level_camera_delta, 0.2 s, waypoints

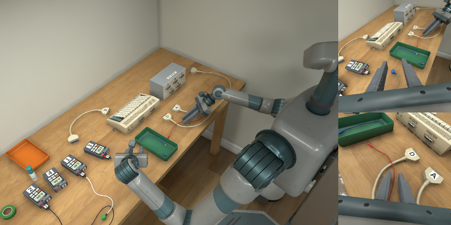R 95 1164 1120, -70 70 -15, -21 0 98, 21. L -149 990 766, 0 58 82, 100 0 0, 41. Base. Camera 1181, 0 70 71, 100 0 0

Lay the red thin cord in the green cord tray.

R500503500500500499501 L499500500500500500500 B500500500
